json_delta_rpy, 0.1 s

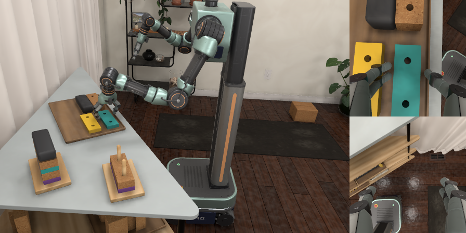R 468 -338 968, 34 0 -94, 1 -100 0, 126, tips 0 -75 146, 12 74 147, -12 74 147. L 548 245 839, 17 -29 -94, -87 -50 0, 66, tips 0 42 145, 12 -41 147, -12 -41 146. Base. Camera 251 1523 1546, -3 -87 -48, -100 0 5

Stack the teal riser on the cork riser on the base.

{"left": {"position": {"x": -0.6, "y": -0.7, "z": -1.2}, "grip": 0.53}}
